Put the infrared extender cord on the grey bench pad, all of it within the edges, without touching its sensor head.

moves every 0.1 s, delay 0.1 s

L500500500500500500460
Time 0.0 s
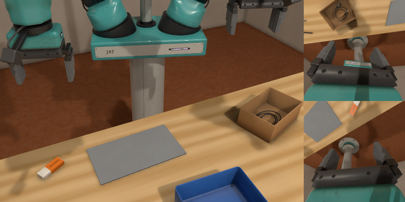C537 R443585387500600500400500492094 L559571414500600500400500491094

L503505500500498500460
L509513501501496501460
L515523502503492501460
L520530502504487501463
L521534502504484502500
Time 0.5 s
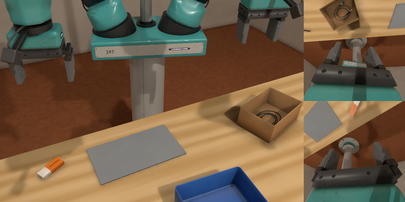C537 R443585387500600500400500492094 L563577415499600502401499484066

L520533502504483502500
L520532502505483502500
L519531501505484502500
L519531501504484502500
L520534502504483502500
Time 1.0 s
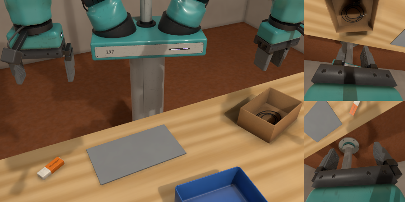C537 R443585387500600500400500492094 L574595415493599510411499454038

L520534502504485502500
L517532501503489501500
L514526501502493501500
L510517501
L506509500
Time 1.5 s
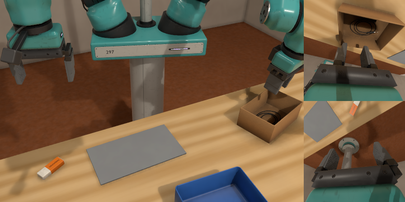C537 R443585387500600500400500492094 L584612416487598514425500434038

L502504500
hold
hold
L500501500
L501508501
L501517502501500499500
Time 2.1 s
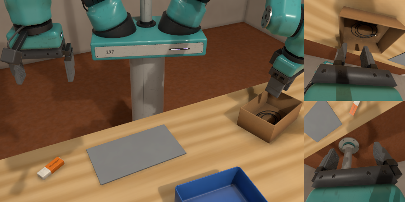C537 R443585387500600500400500492094 L585615416487598514425499434038

L500525501
L500528500
L500526500
L500522500
L500516500
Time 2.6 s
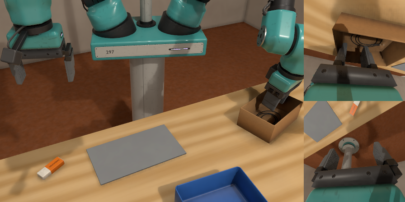C537 R443585387500600500400500492094 L585627417488598515425501434038

L500511500
L500505500
hold
hold
hold
L500501500
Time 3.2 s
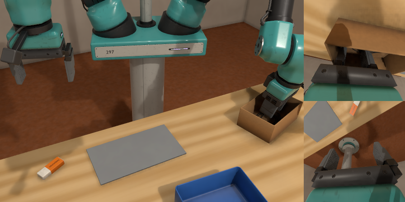C537 R443585387500600500400500492094 L586633417488598514425501434038

L500502500
L500502500
L500502500
L500503500
L500503500
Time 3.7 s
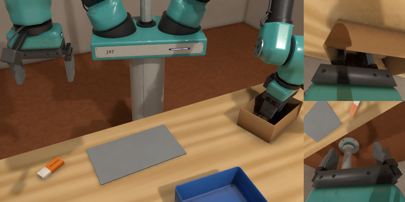C537 R443585387500600500400500492094 L586634417488598514425501434038

L500503500
L500503500
L500500500
hold
hold
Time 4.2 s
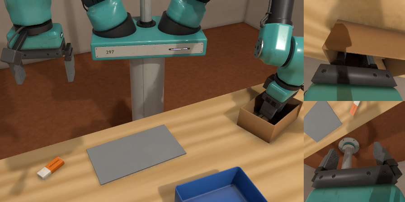C537 R443585387500600500400500492094 L586634417488598514425501434038

hold
hold
hold
L500500500500500500462
hold
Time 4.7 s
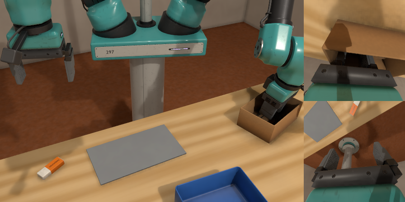C537 R443585387500600500400500492094 L586634417488598514425501434038

hold
hold
hold
hold
hold
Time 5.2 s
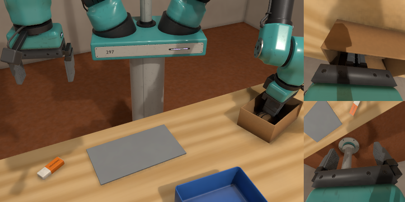C537 R443585387500600500400500492094 L586634417488598514425501434002

hold
hold
hold
hold
hold
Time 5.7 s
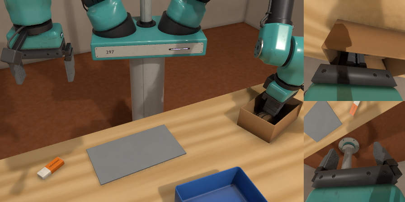C537 R443585387500600500400500492094 L586634417488598514425501434002

L500499500
L500494500
L500486500
L500477500
L500469500
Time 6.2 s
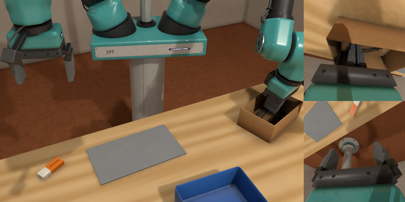C537 R443585387500600500400500492094 L586631417488598514425501434002

L499462500
L498456499
L495455498
L492457497
L490463496
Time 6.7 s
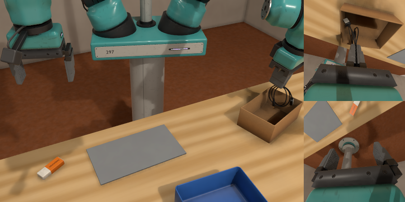C537 R443585387500600500400500492094 L584607416488598514425501434001

L490470496
L492480497
L495489498
L498495499
hold
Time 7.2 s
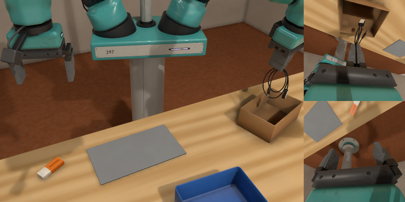C537 R443585387500600500400500492094 L580595415488598514425501434001

hold
hold
hold
hold
hold
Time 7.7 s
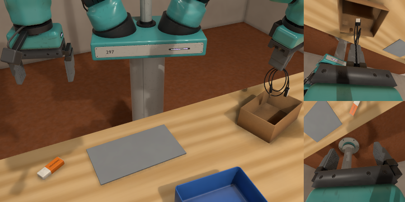C537 R443585387500600500400500492094 L580595415488598514425501434001

hold
hold
hold
hold
hold
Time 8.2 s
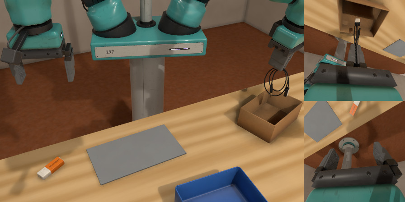C537 R443585387500600500400500492094 L580595415488598514425501434001

L490500497
L479500493500501500500
L467500489500503500500
L459500486499503500500
L452501484499504500500
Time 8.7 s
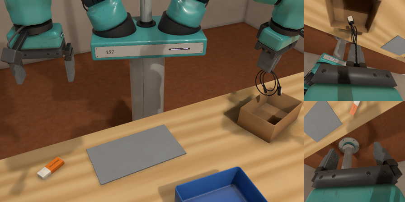C537 R443585387500600500400500492094 L569595411489598515423501436001

L452502484500505500500
L450505483500505501500
L451507483500505501500
L453511484500506500500
L453515484500506500500
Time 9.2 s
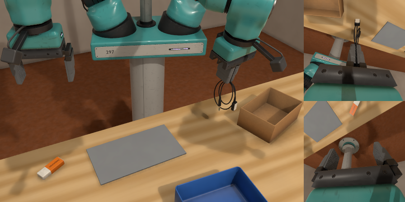C537 R443585387500600500400500492094 L542597402490598515418500443001

L454517484499506500500
L455518484499505501500
L454519484500505501500
L454520484500505500500
L455520483499504500500
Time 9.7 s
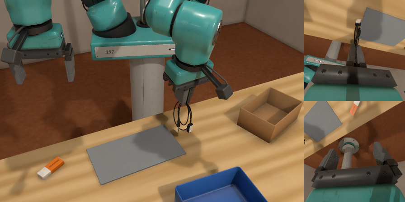C537 R443585387500600500400500492094 L519606395491598517413500451001

L457520483499503500500
L459519483500502500500
L461519482
L467520484
L473521487
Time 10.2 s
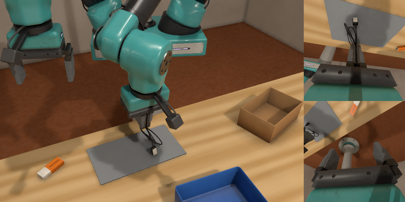C537 R443585387500600500400500492094 L493618385492598517410501456001

L479522489
L484521492
L490520495
L494517497
L497514498
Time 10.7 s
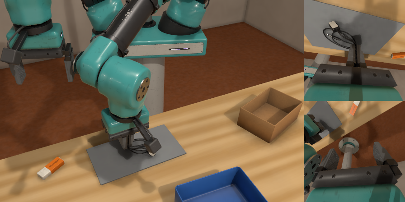C537 R443585387500600500400500492094 L484630380492598517410500456001

L498510499
hold
L500501500
hold
hold
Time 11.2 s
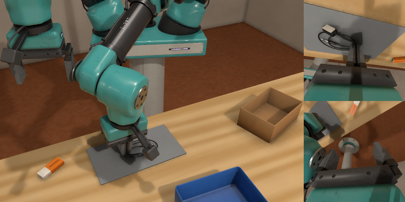C537 R443585387500600500400500492094 L483633380492598517410500456001

hold
hold
hold
hold
hold
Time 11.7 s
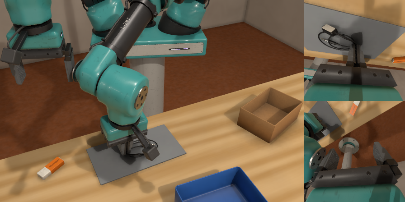C537 R443585387500600500400500492094 L483633380492598517410500456001

L500500500500500500514
hold
hold
hold
hold
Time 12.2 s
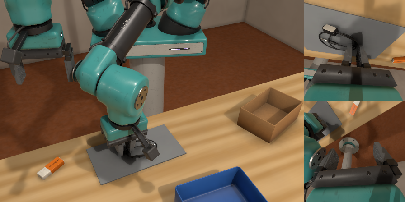C537 R443585387500600500400500492094 L483633380492598517410500456015

L500495500
L500488500
L501478500
L503470499
L507464498
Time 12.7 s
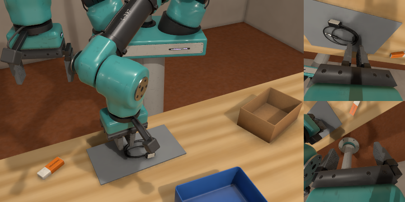C537 R443585387500600500400500492094 L483626380492598517410500456015

L512464498
L513472498
L511482498
L507490499
hold
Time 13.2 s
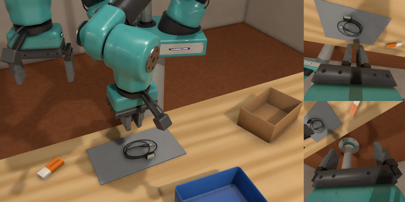C537 R443585387500600500400500492094 L489611379492598516410500456015

L500500500
hold
hold
hold
hold
